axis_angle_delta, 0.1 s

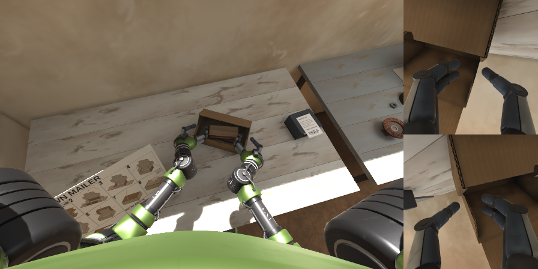R 466 -187 107, 92 5 -38, 1 99 17, 40, tips 0 -29 146, 12 28 147, -12 28 147. L 517 23 105, 80 -47 -37, 44 88 -17, 40, tips 0 29 145, 12 -28 146, -12 -28 146. Base. Camera 95 1 902, 44 1 -90, 2 -100 0

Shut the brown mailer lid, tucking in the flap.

right position: -3.4 -0.9 1.7; rotation: 0.52 0.81 0.28 0.9; gripper: 4.2; thumb: 0.0 -0.4 0.0; index: 0.0 0.4 0.0; middle: 0.0 0.4 0.0
left position: -2.6 2.4 1.4; rotation: -0.80 0.53 0.28 0.9; thumb: 0.0 0.0 0.0; index: 0.0 0.0 0.0; middle: 0.0 0.0 0.0
base: 0.0 0.0 0.0
